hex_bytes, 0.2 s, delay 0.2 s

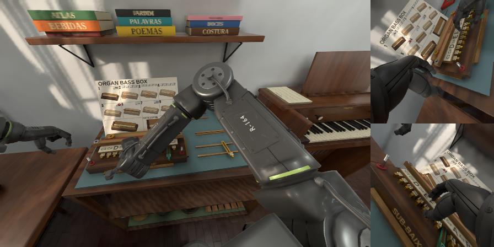R -231 427 325, -21 91 35, -46 -41 79, 32, tips 13 17 104, 20 62 105, 6 62 106, -8 34 56, -18 33 50. L -466 369 297, 0 100 0, -49 0 -87, 32, tips 12 -17 104, 20 -62 105, 5 -61 105, -8 -34 55, -18 -32 50. Base. Head -24 40. Camera 520, 0 64 76, 100 0 0

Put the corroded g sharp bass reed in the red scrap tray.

6B775B7779697BA99697F8008008008008008008008008008008008008008008008008008008008008009BA800800800800800800800800800800800800800800800800800800800800
